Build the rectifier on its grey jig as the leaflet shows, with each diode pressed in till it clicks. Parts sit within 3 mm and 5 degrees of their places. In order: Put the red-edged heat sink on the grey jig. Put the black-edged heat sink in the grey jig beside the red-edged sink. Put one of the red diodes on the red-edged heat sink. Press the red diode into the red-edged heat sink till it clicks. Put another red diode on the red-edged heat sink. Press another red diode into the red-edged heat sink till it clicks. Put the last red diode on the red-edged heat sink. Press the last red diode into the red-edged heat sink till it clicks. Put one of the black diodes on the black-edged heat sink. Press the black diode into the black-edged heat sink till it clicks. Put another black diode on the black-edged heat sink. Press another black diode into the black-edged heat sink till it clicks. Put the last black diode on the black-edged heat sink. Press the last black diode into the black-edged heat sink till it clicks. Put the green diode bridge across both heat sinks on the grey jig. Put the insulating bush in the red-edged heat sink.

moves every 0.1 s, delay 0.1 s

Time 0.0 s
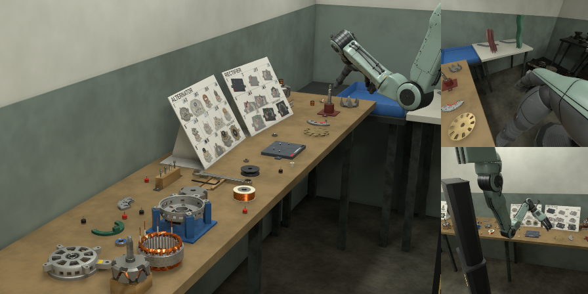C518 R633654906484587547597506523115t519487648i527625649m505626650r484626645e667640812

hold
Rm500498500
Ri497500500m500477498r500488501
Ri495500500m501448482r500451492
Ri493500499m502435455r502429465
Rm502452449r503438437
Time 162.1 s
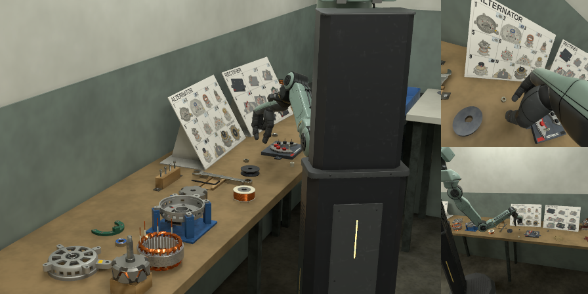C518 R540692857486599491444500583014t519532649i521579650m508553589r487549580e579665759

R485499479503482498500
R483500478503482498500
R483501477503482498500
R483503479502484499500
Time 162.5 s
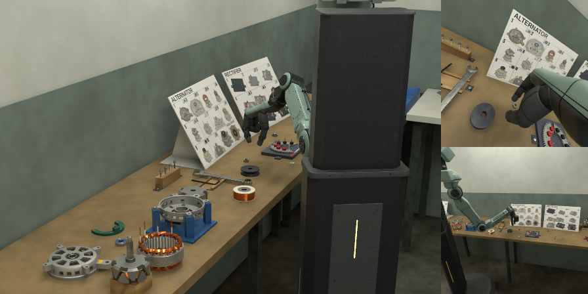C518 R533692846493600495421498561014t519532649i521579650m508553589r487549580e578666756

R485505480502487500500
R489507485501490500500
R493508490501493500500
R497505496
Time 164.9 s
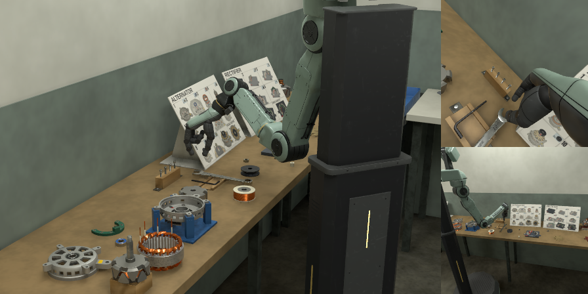C518 R482695825496600495401497514014t519532649i521579650m508553589r487549580e556667758

R498493495501497500500
R493492487501494500500
R489493478502492500500
R486496472503489500500
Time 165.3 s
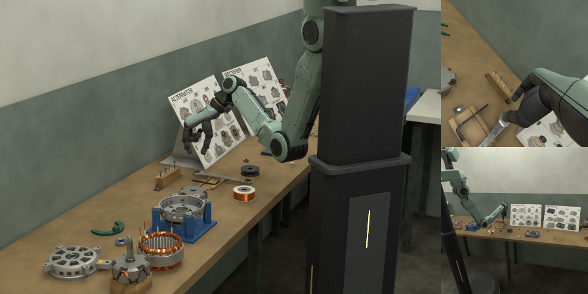C518 R480692821497600497400497507014t519532649i521579650m508553589r487549580e556667758

R484498469503486500500
R484499468503484500500
R484499469503482500500
R485500470503482501500
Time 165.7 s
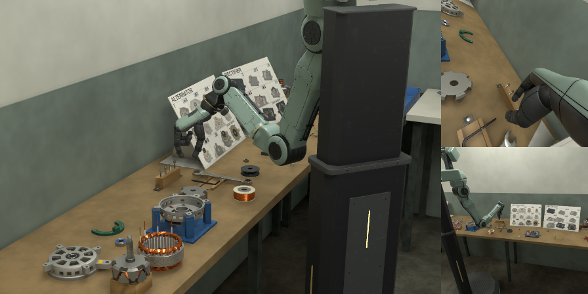C518 R474692809497600501401497488014t519532649i521579650m508553589r487549580e554668754

R486501471503482501500
R487502473503482501500
R487501474503483502500
R488501475503483502500
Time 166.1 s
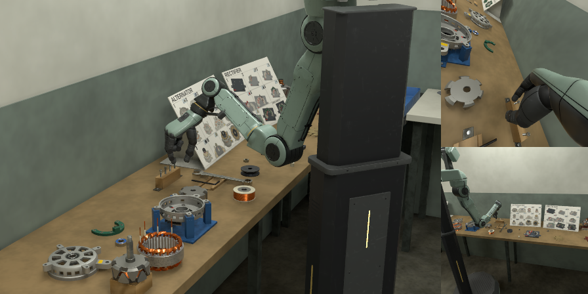C518 R467692795495600506409498458014t519532649i521579650m508553589r487549580e551668751

R488501475503482502500
R488502476502482503500
R489502476502482503500
R489502477502483503500
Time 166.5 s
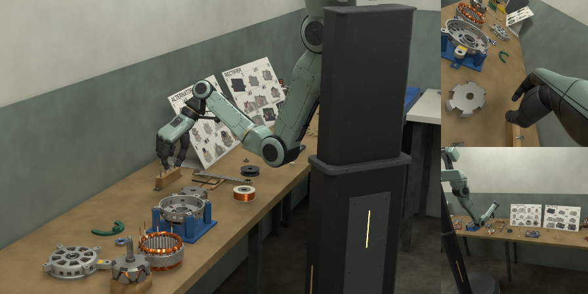C518 R461693784489599509424497435014t519532649i521579650m508553589r487549580e548668750

R489502477502483503500
R490502478502482503500
R490502478502482503500
R489502478502483503500
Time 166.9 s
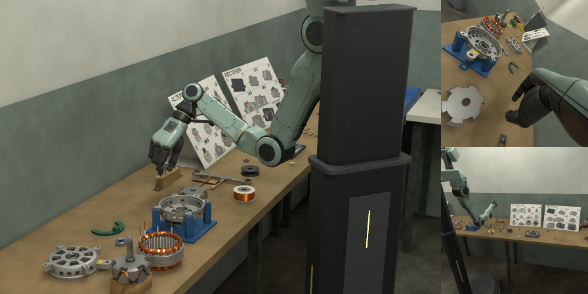C518 R456694773482598509445497416014t519532649i521579650m508553589r487549580e544667749

R489502478501483503500
R490503478501482504500
R490502479501482504500
R490502479500483504500
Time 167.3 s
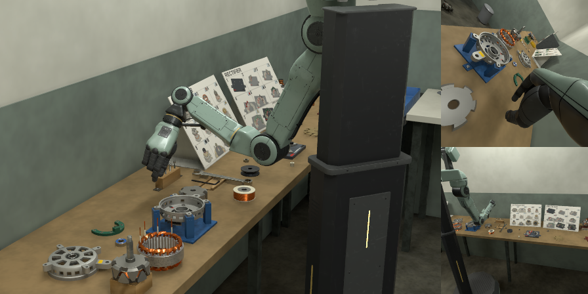C518 R452695764475597506467498406014t519532649i521579650m508553589r487549580e540666748

R489503478500483504500
R489503478500483504500
R489503478500482504500
R489504477500482504500
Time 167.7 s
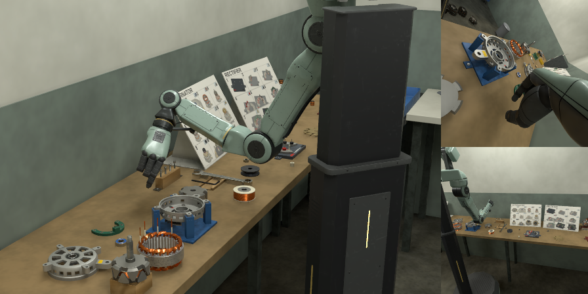C518 R446696754469595500493497400014t519532649i521579650m508553589r487549580e534664747

R488503477500483504500
R488503477499483504500
R487504476499482504500
R487505475499482503500
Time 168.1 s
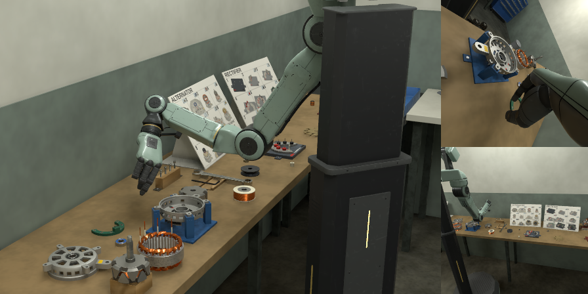C518 R440698742464593489525498403014t519532649i521579650m508553589r487549580e528660745

R486505474498483503500
R485505473498483504500
R485506472498483504500
R485507472498484503500
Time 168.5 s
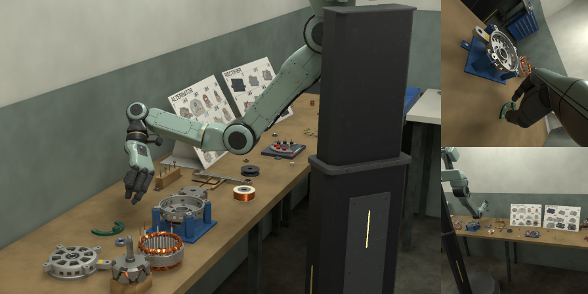C518 R434700730464590476550498414014t519532649i521579650m508553589r487549580e518655743

R485507473498486503500
R487507477499489502500
R490508481499491502500
R493507487499494501500
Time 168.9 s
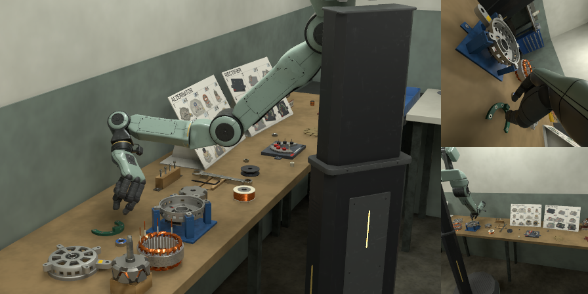C518 R427704718467588467567498426014t519532649i521579650m508553589r487549580e508647740

R496506492499497501500
R499505497
R500503499500499500500
hold
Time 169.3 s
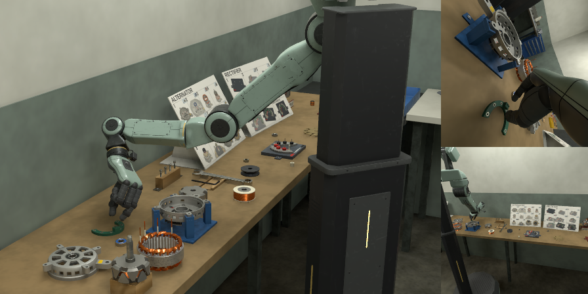C518 R426707715467587464570497429014t519532649i521579650m508553589r487549580e504644738

hold
hold
R500503496500501501500
R499507492500502501500
R499511489500502500500
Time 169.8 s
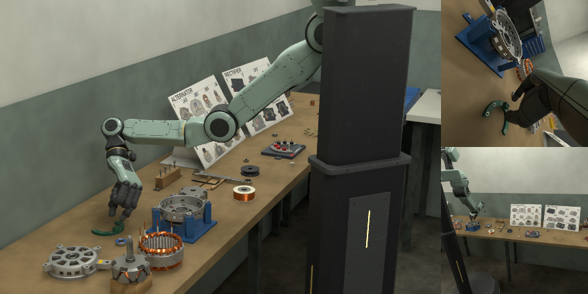C518 R426707714467587464570498429014t519532649i521579650m508553589r487549580e504644738

R499515489500502500500
R499515493
R500512498
R500507500
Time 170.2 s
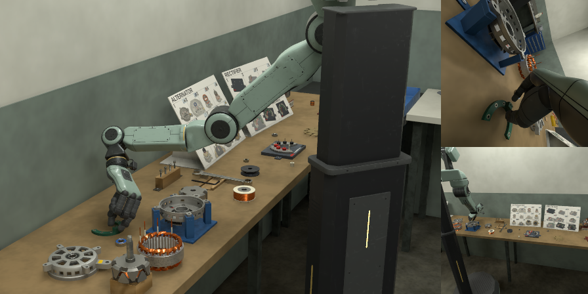C518 R425712710466587465569498427014t519532649i521579650m508553589r487549580e503644736

R500504500
hold
hold
hold
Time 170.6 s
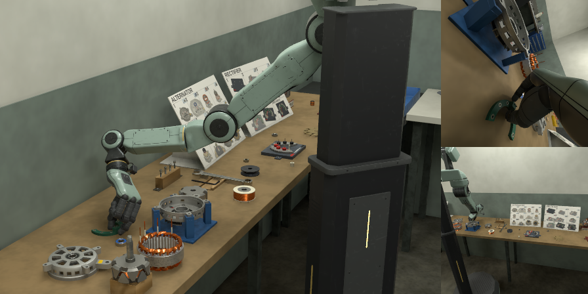C518 R425715710466587465568498427014t519532649i521579650m508553589r487549580e503643736

hold
Rt500505500i500497500
Rt500506500i500496500
Rt500506500i500496500
Rt500505500i500495500
Rt500505500i501496500
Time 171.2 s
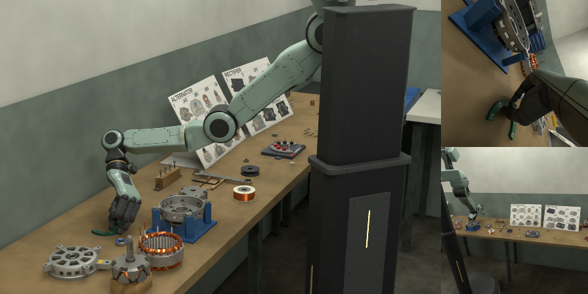C518 R425715710466587465568498427009t519537649i521577650m508553589r487549580e503643736

Rt500505500i501495500
Rt500505500i501495500
Rt500502499i500499499
Rt500506498i500495498m500500499r500500499
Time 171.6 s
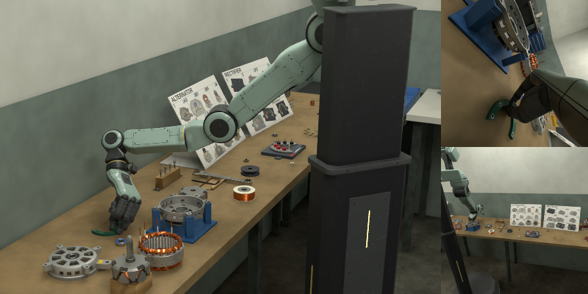C518 R425715710466587465568498427002t519542649i521572651m508553589r487549580e503643736

Rt501511496i501490496m500500496r500500496
Rt501513496i502488496
Rm500500496r500500496
R500498500m500500496r500500497
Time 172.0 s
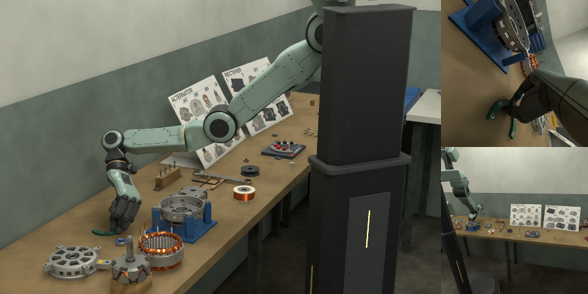C518 R425715710466587465568498427000t519543648i521571650m508553586r487549577e503643736

R500495500m500500496r500500497
R501492502500501500500m500500496r500500497
R503490506500502500500m500500496r500501497
R505488512500503500500
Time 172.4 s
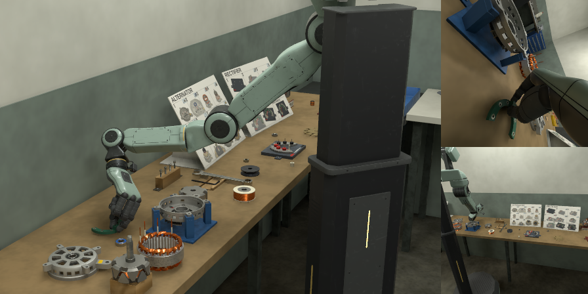C518 R425713710466587466568498427000t519543649i522571650m508553581r487549573e504644736

R508486520500505500500m500500497r500501497
R511485528500507500500m500501497r500501497
R514485534500508500500
R516485539500510500500
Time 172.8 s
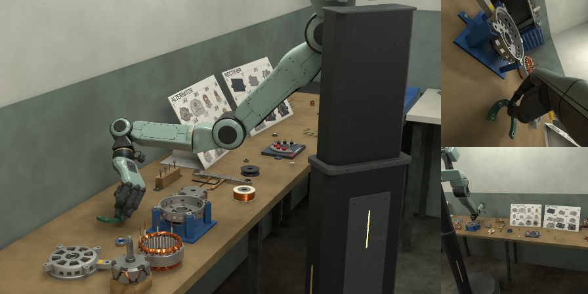C518 R428707719463587469562498422000t519543648i522571650m508553578r487550569e511650739

R518485544499513500500m500500499r499501499
R520486546499514500500
R521487546500515499500
R521488546500516499500
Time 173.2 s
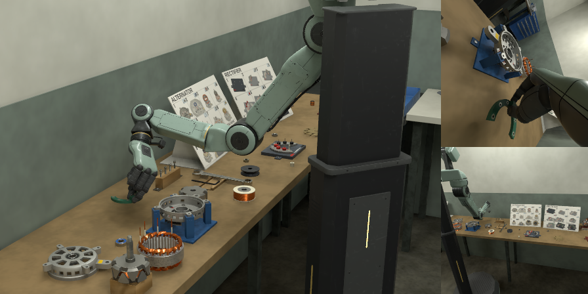C518 R436700738457587476547498412000t519543648i522571650m508554576r486551568e522657746

R522489545500517500500
R522490544500518500500
R522491544500518500500
R523492543500518500500
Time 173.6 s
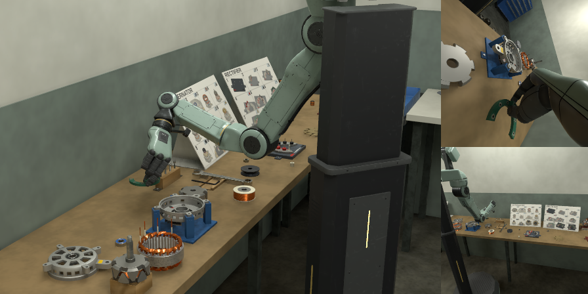C518 R446695759453587487522498402000t519543648i522571650m509554576r486552568e533662751

R523493541500518500500
R522493540501518500500
R522494539501518499500
R522495538500518499500
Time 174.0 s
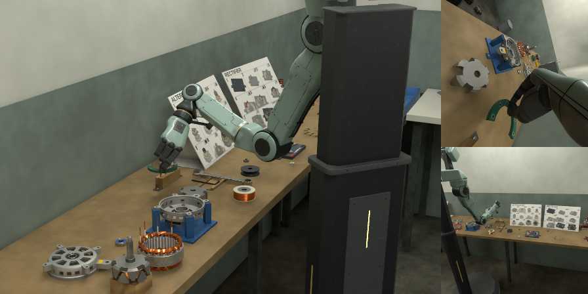C518 R456692778451587501494498400000t519543648i522571650m509554576r486552568e543665754

R522495537500518500500
R522495536501518500500
R523496535501518500500
R523497535500518500500
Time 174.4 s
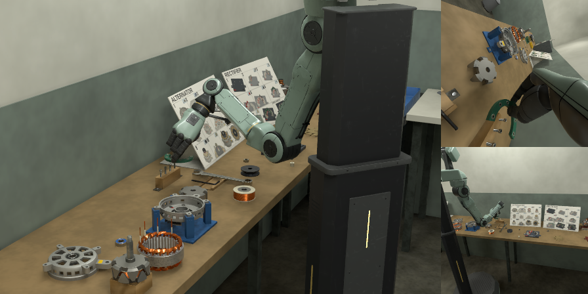C518 R466689795453587514466497406000t519543648i522571650m509554576r486552568e550667755

R523497535500518500500
R523498535501519500500
R523498534501519500500
R524498534501518499500
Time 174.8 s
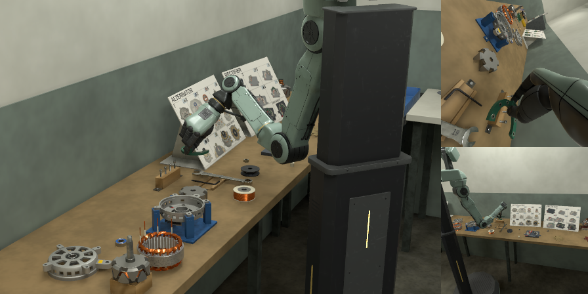C518 R475688810458587525444497417000t519543648i522571650m509554576r486552568e557668756

R524498534501518499500
R524499534500518500500
R525499533500518500500
R526499533501518500500
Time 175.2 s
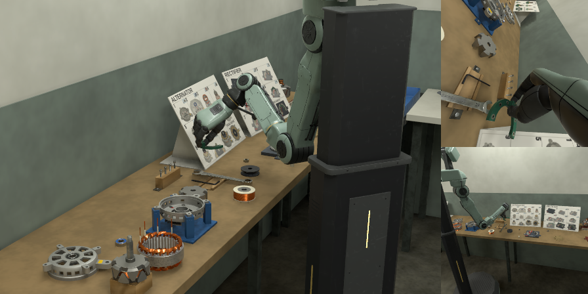C518 R487688826467587536423497436000t519543648i522571650m509554576r486552568e561669757

R527500534501519500500
R527501534501519499500
R527501534501518499500
R529501535501518500500t503512496
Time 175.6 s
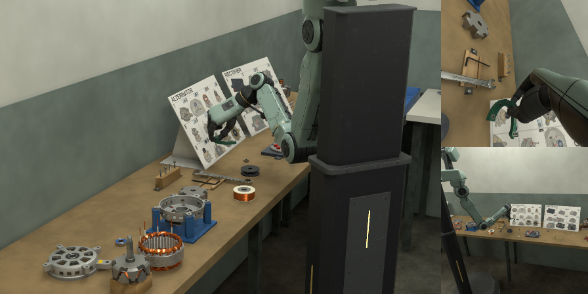C518 R501688843480587544407497463000t519543648i522571650m509554576r486552568e564669758

R531502535501518500500
R531503535500518500500
R532503537500519499500
R534504537501518499500
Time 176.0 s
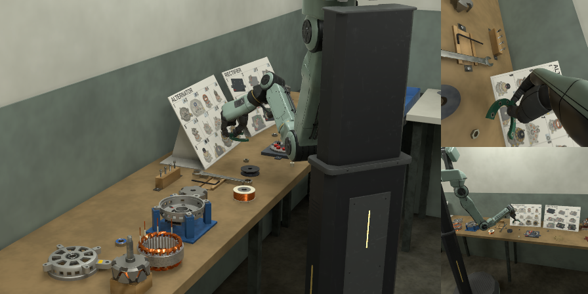C518 R515689859492588548401497490000t520544648i522571650m509554576r486552568e567668761

R535505537501517500500
R536506537501517500500
R536507536501517499500
R537508535501515499500
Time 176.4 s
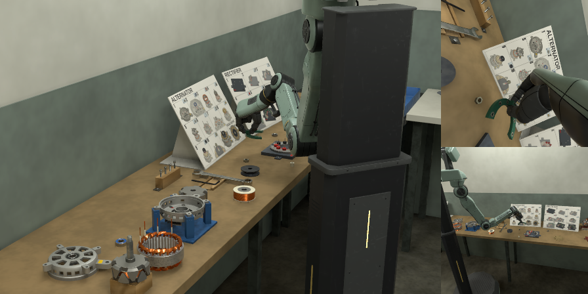C518 R531691875505588548402497517000t520544648i522571650m509554576r486552568e570666766

R537509535501514499500t501511497
R535510533501513499500
R532511528501511499500
R527511523501508500500
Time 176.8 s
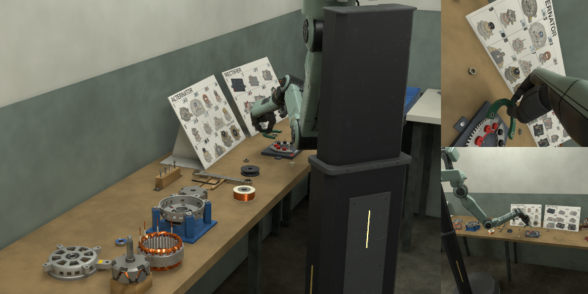C518 R548695891516588545408497539000t520543649i522571650m509554576r486552568e573662773

R521510518500506500500
R514509512500504499500
R507509507501502499500
R503507503
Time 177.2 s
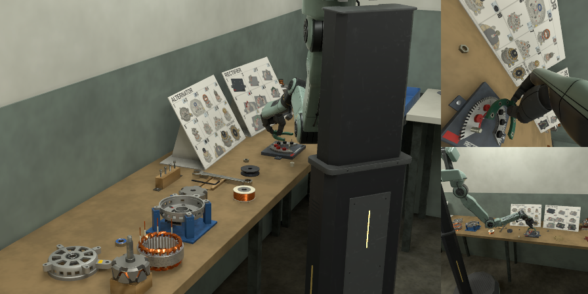C518 R558700899521588543412497548000t520543649i522571650m509554576r486552568e576660778

R501504501
hold
hold
hold
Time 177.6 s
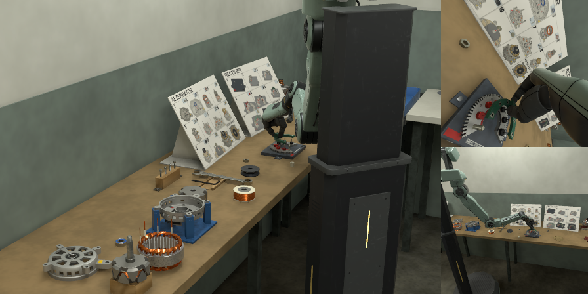C518 R559702900522587544412497548000t520543649i522571650m509554576r486552568e576660779

R499503500500499499500
R499506500499498498500
R499505500
R500503500500499499500
R500503500
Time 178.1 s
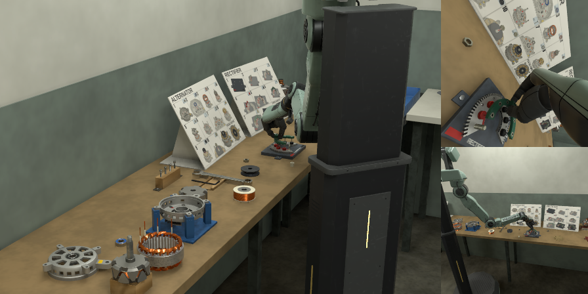C518 R559704900522587543412499547000t520543649i522571650m509554576r486552568e576659779

R500503500
R500503500
R500504499
R500505499t500512496
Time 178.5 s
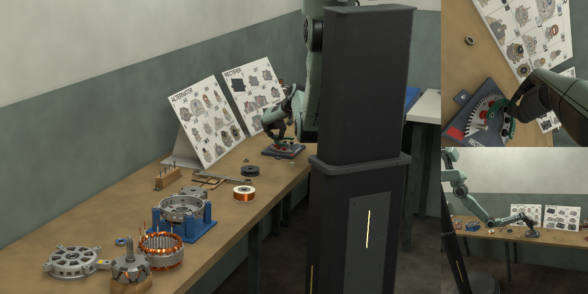C518 R559705900523587544411500546000t520543649i522571650m509554576r486552568e576659779

R500505500
R500505500
R500504500
hold
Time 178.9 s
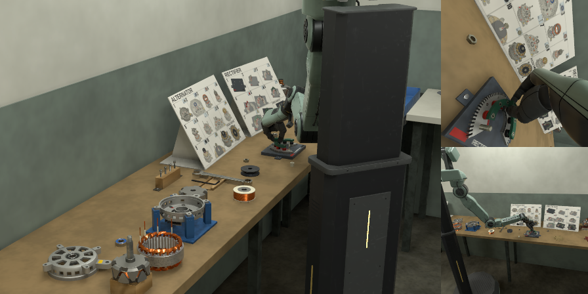C518 R559708900523587544411500546000t520544648i522571650m509554576r486552568e576659779

hold
Rt501506498i501494498
Rt501500500i500499500
Rt500499500i500501500
hold
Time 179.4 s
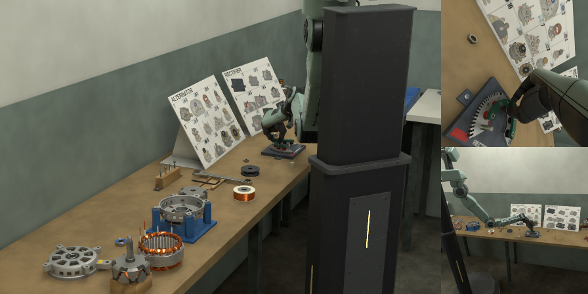C518 R559708900523587544411500546001t519543648i521572650m509554576r486552568e576659779

Rt500499500i500501500
Ri500501500
Rt500495500i499505500m500500501r500500501
Rt500492500i499506500m500500502r500498505
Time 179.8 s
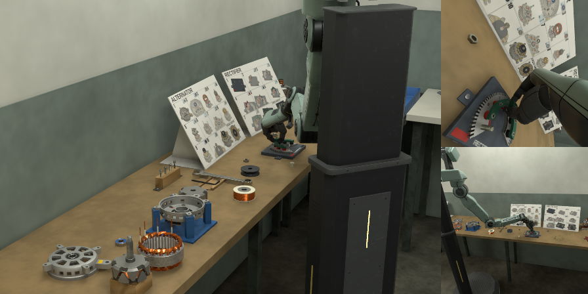C518 R559708900523587544411500546004t519541649i521574650m509554576r486552568e576659779

Rt500493500m500499508r501497508
Rt501497500i500501500m500499506r501497508
R500500500i500499500m499499509r500499506
Rm499500506r500500504
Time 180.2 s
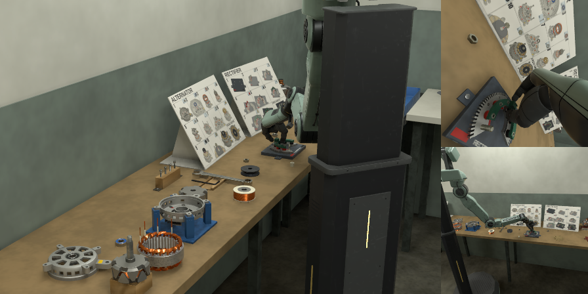C518 R559708900523587544411500546013t519534649i521579650m509553582r487548576e576659779

Rm499500506r500500503
hold
Rm500500502
R500498500t500498500i500501500
R500493500
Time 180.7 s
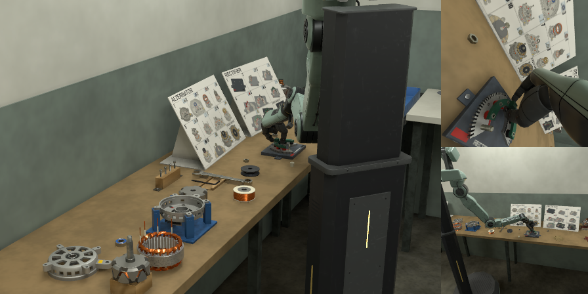C518 R559708900523587544411500546012t520535649i521578650m508552589r487548579e576659779

R500488499499502501500
R501485496498505502500
R502486492496508502500
R503489487494510503500
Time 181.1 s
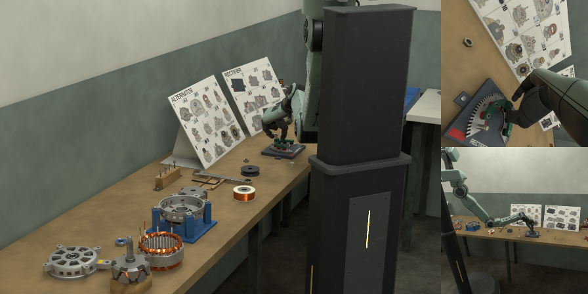C518 R559704899523588542413499550014t520533649i521579650m508552589r487548579e575660778

R504492484493512505500
R505495483493514506500
R506496484493515506500
R505497485493515506500
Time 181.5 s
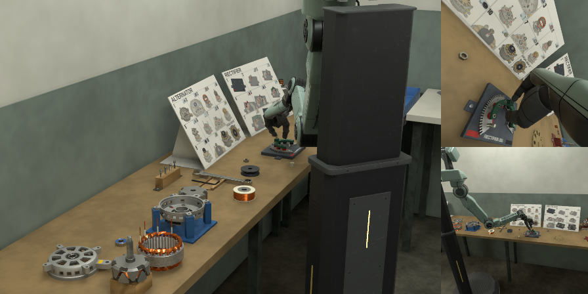C518 R561700892523593529424499565014t520533649i521579650m508552589r487548579e575662775

R505499485494515506500
R505499486494515507500
R505499486494515507500
R505500486495515507500
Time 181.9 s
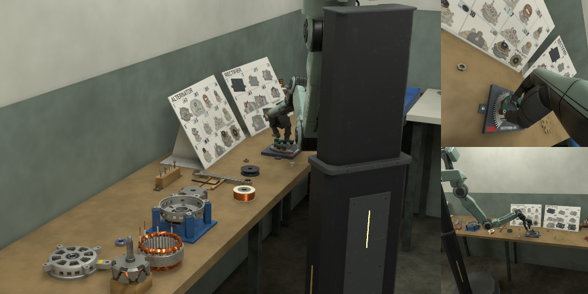C518 R563699884518597515441498581014t520533649i521579650m508552589r487548579e575664771

R505500487496515508500
R506500487496515508500
R506500486496515508500
R505500487497515509500
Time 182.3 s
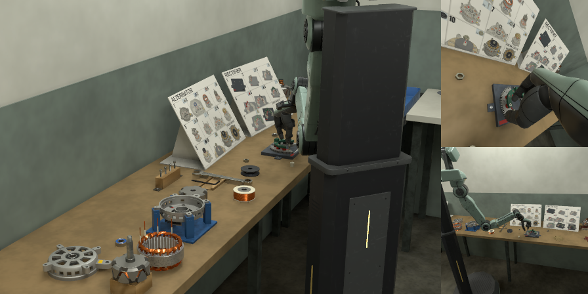C518 R565699878508600505462498592014t520533649i521579650m508552589r487548579e576666766

R505501486497515509500
R505501486498514509500
R506502486499514509500
R506502486499515509500
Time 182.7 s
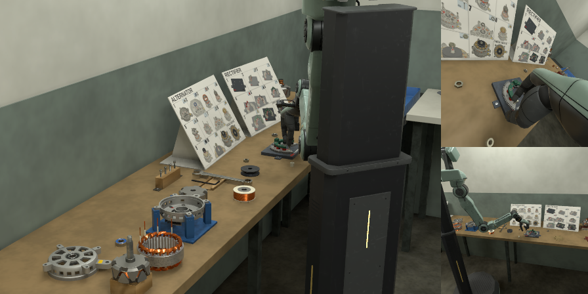C518 R567699872496600501482498598014t520533649i521579650m508552589r487548579e577669760

R506502485499515509500
R505502484500515509500
R505503484501515509500
R506503483501515509500
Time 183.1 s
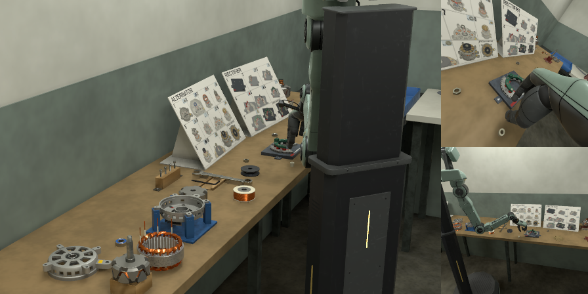C518 R569700865480598503508498600014t520533649i521579650m508552589r487548579e577671751

R506504482502515508500
R506505482503515508500
R505506482503514508500
R505507482503512507500
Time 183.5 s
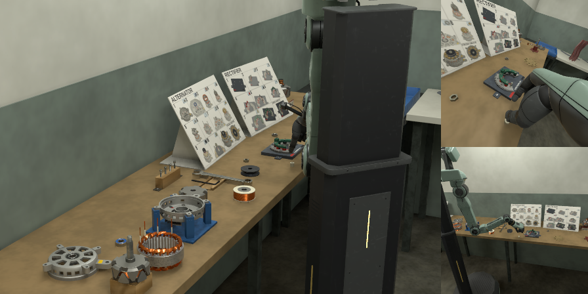C518 R571702857469594513531498595014t520533649i521579650m508552589r487548579e577674738

R504508484502510506500
R504509487502509505500
R503508492502507503500
R501507495501504502500
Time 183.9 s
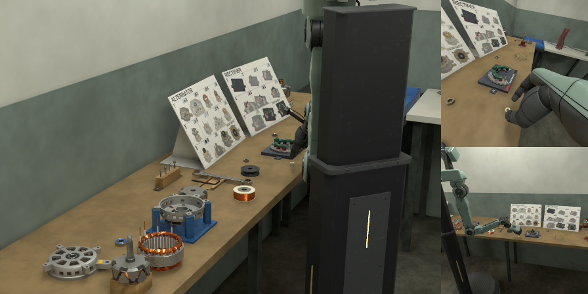C518 R573705851463590522547498588014t520533649i521579650m508552589r487548579e576675726

R500506497501502502500
hold
R500501500500501500500
hold
